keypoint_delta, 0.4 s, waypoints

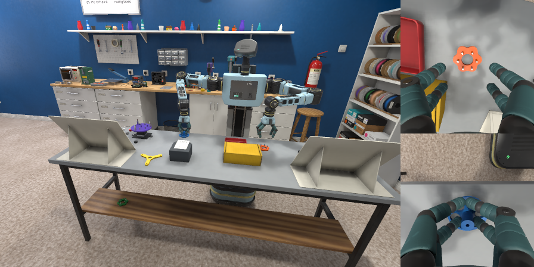R -111 610 1364, 0 100 0, 99 0 -16, 0, tips 19 -10 128, 19 5 127, -19 16 130, -19 -16 130. L 445 531 1157, 0 100 1, 100 0 3, 66, tips 19 41 131, 19 -41 131, -19 -42 131, -19 42 131. Base. Camera 637, 1 42 91, 100 -2 0

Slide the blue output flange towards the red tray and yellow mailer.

R610499393t500501500i500499499m500488496r500512496 L500500500505500500496500500t500499500i500499500m500500500
